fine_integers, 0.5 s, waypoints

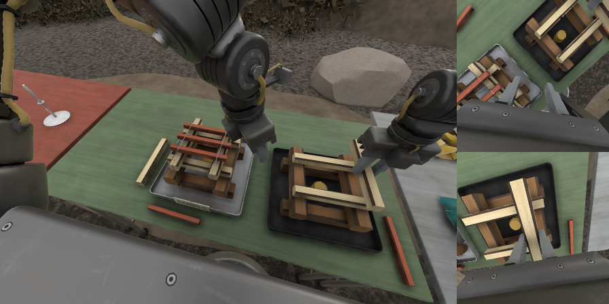R 420 -253 157, 0 0 -100, 4 -100 0, 25. L 378 16 218, 18 -26 -95, -81 -58 1, 50. Base. Camera 122 19 522, 59 15 -79, 24 -97 0
42037,-25349,15728,31382,552,58,2515,37831,1579,21826,26334,-13574,4176,5015,0,0,0

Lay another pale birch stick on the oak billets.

41850,-24907,15082,31449,557,-8,1376,38971,16285,22567,29703,-8168,2641,5015,0,0,0
